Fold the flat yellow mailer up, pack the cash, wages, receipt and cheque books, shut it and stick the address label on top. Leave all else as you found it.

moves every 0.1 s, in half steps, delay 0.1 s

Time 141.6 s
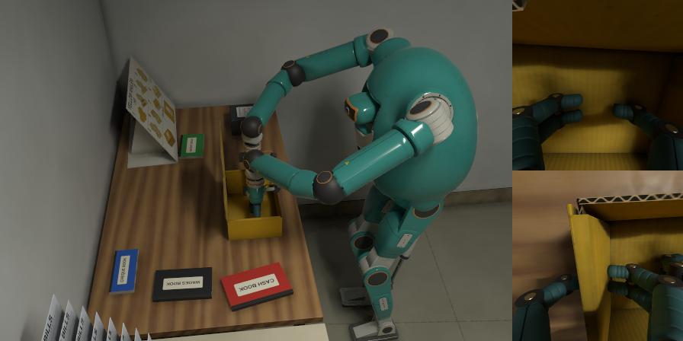C539 R487804617499600496508496400021t500482628i512519630m488519630e524731683 L489810577499600496508496400036t500527629i512474630m488473631e541735529

R500504507t500511494i500489496m500488495
R500500507
Rt500513493i500487495m500486494
R499500504t500514492i500486493 Lm500489505
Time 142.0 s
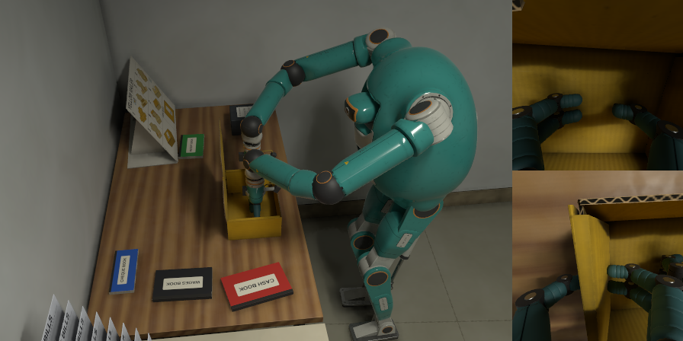C539 R487804618499600496508496400019t500482629i512519630m488519630e524731683 L488810577499600496508496400037t500527629i512473631m488472631e540735529

Rm500486493
Rt500515491i500486493m500485493
R500500500 Lm500490505
Rt500515490i500488494m500487493 Li500484507
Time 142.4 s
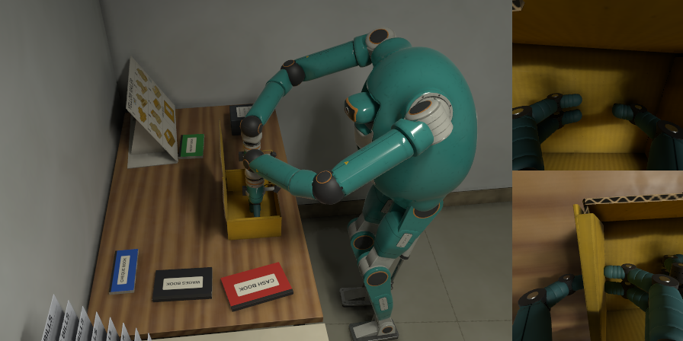C539 R487804619499600497508497400010t500486628i512513629m488513629e524731683 L488810577499600496508496400037t500527629i512473631m488472631e540735529

Rt500516490i500489495m500488494 Lm500491505
Rt500516490i500491497m500491496
R500500493498498499500t500512493i500493498m500493497 Li500485507
R500502493488498503500t500504497i500498498m500497498 Lm500492505
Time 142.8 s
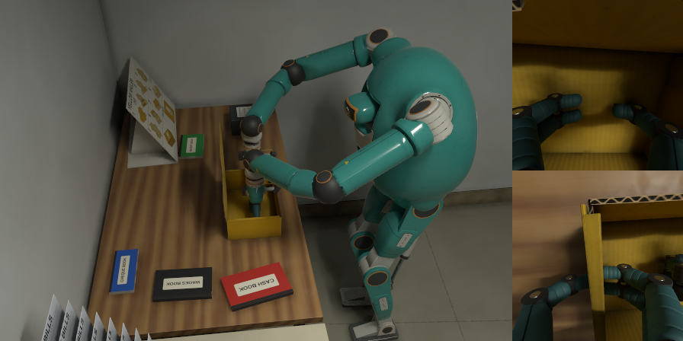C539 R487804619499600497508497400005t500488629i512509628m488509628e524730684 L488810577499600496508496400037t500527629i512473631m488472631e541735529

R499504494475498506500t500499499i500501499m500501499 L503534500
R500506497465496509500t500498499i500502499m500502499
R500510497460494510500t500498499i500502499m500503499
R498512499459494511500 Li500486507m500493505
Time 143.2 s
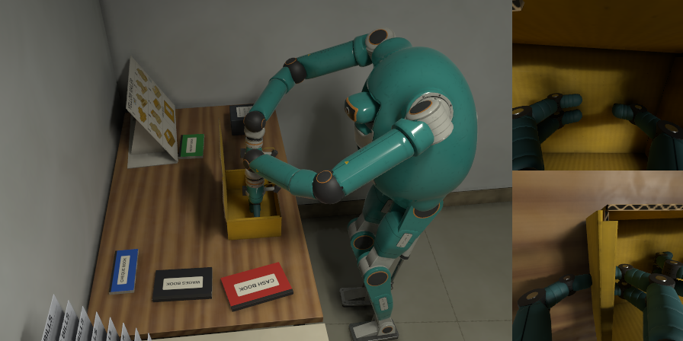C539 R487804618494597478511479403009t500485628i512511628m488511628e526733692 L488810577499600496508496400037t500527629i512473631m488472631e541735529

R497512500460496512500m500501500
R496510499464496510500t500501500i500501500 L504534498
R496510499470496507500e528522539 Lm500493505
R496508499482498504500 Li500486508
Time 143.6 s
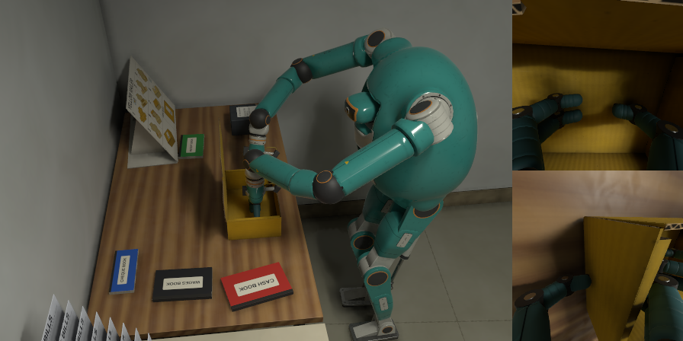C539 R487805618487587452517454413013t500483627i512513627m488513628e534740706 L488810577498600496508496400037t500527629i512473631m488473631e541735529

Rt500502501 Lm500494505
R497506498i500498499
Rt500502501
R497508498m500498499
R497512498t500502500
R497518498i500497499
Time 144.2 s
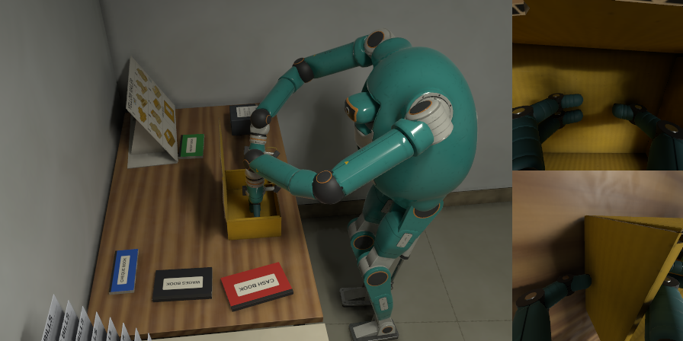C539 R487806618486584447518450415013t500484628i512514628m488514628e536741709 L488810578499600496508496400036t500527629i512474631m488474631e540735529

R497522498t500502501m500497498
R498526496i500496499
R498532496t500502502
R500536497 Li500485507
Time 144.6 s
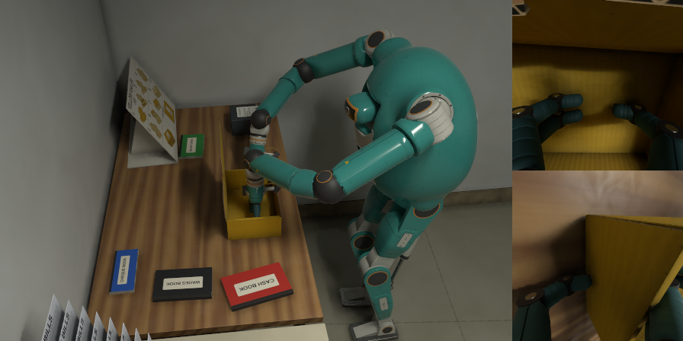C539 R486806618486584447518450415013t500484627i512514628m488514628e536742708 L488810578498600496508496400036t500527629i512474631m488474631e540735529

R500538497i500495498m500496498 Lm500494504
R500540497t500502503i500494498
R500540497
Ri500493498
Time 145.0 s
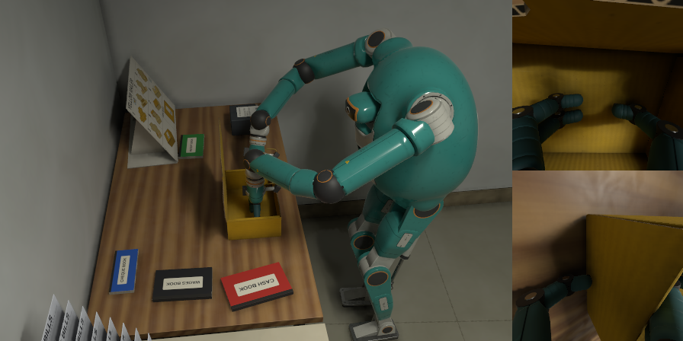C539 R486807618486584448518450415013t500484627i512515627m488513628e536742708 L488810578498600496508496400036t500527629i512474630m488474631e540735529

Rt500503503m500496498
Rt500503504i500492498
hold
R500540497i500491498m500495498
R500538497t500498504i500497499m500501499
R500532497t500487504i500509501m500513501
R500524497t500483505i500512502m500517502
R500514500500500500500t500481504i500514503m500516503 Li500484508
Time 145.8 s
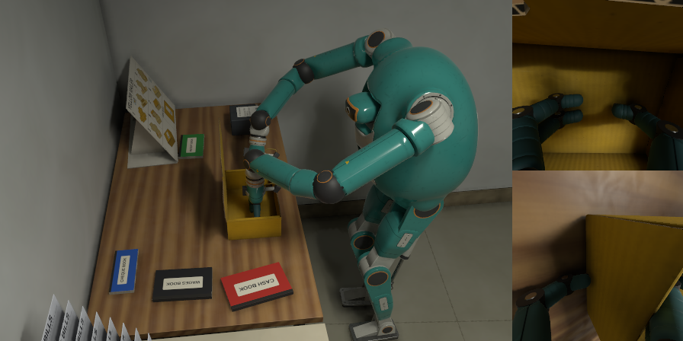C539 R486807618486584448518451415021t500481629i512519628m488519628e535742707 L488810578499600496508497400036t500527629i512474630m488474630e540736529

R499504502505500496500t500481503i500512502m500508502
R498500506521502489500t500484502i500506501
R498494503536504482500t500489501i500502500
R496486499543506480500t500497500
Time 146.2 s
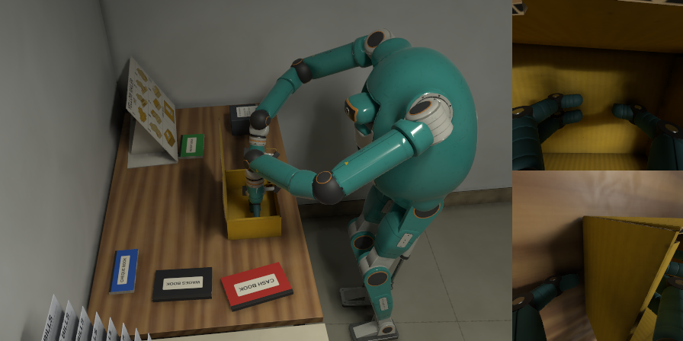C539 R487806618490590458515460410050t500463632i512531630m488530630e531738702 L488810578499600496508496400036t500527629i512474630m488473630e540736529

R498480499543506480500t500505498
R500470500532502484500t500508498
R500456500520502490500 L504530498t500505500i500480507m500490504
R499434502 L505518496t500509505i500471511m500483510
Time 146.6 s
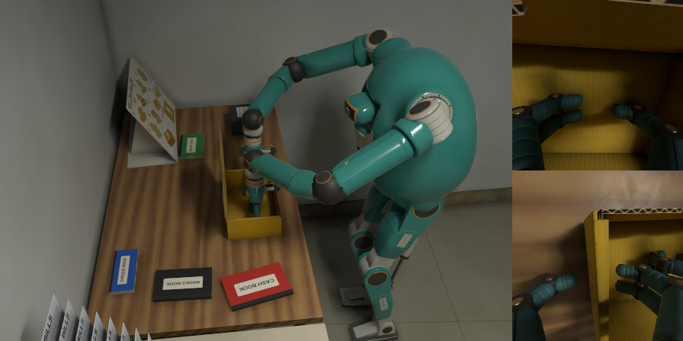C539 R487799618500599484509484402047t500467630i512531630m488530630e524729691 L488810578499600496508496400037t500527629i512473630m488473631e540735529

R499414502504500498500 L505498496t500511508m500481511
R501406511 L504464501i500471509m500478510
R510408523e495446526 L505434504i500477504m500483505
R523418553504500498500e504446551 L500400500i500502500m500500499
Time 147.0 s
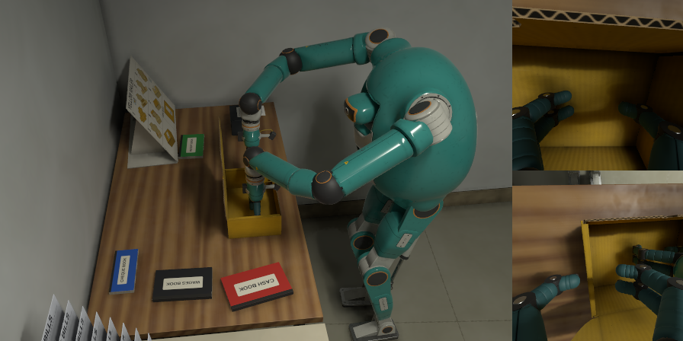C539 R487780620500599487508487401045t500469630i512531630m488530630e522719695 L489804577499600495508495400071t500538637i512447641m488453642e539731526

R537430579508500499500 L505388494t500502502i500511502m500506501
R544442594510500497500 L514400473500498497500t500511507i500505505m500500504
R543440598508500499500 L519408449501496498500t500517507i500492505m500490505
R543442598508500499500 L527430422502492497500t500523505i500486503m500484503
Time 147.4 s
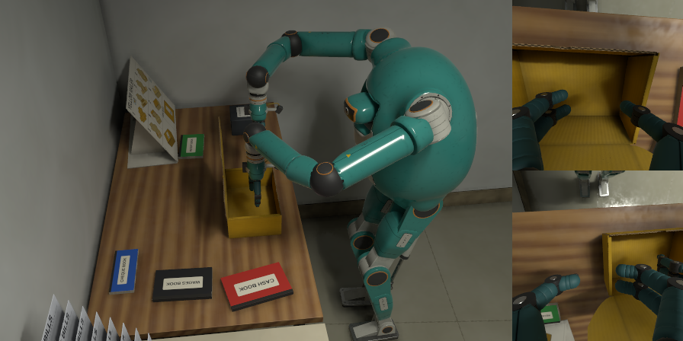C539 R495763637499600492508492401045t500469630i512531630m488530630e527709712 L490779573498600494510495401077t500545642i512450645m488452644e540720518

R544442597510500497500 L532446406504492498500t500526502i500483502m500481502
R541444592510500497500 L534452397504492498500i500488501e556464417
R537450584507500498500 L534454397504492498500i500489500m500488500e561460423
R527464564507500498500 L534454400504490498500t500504499
